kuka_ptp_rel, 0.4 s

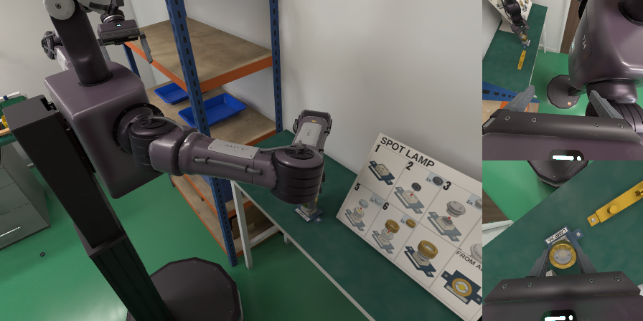R joints 81 62 -96 99 -76 -7 160, 454 -320 866, 0 0 -100, 56 83 0, 51. L joints 4 97 65 137 -84 82 -97, 199 178 1283, -13 -59 -80, -99 5 12, 110. Torso joints 747. Base. Camera -88 -788 1621, 43 65 -63, 78 -62 -11

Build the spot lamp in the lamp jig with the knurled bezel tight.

R: PTP_REL {A1 0.44, A2 0.10, A3 -0.64, A4 0.47, A5 0.39, A6 -0.38, A7 -16.91}
R: GRIP(44.6)
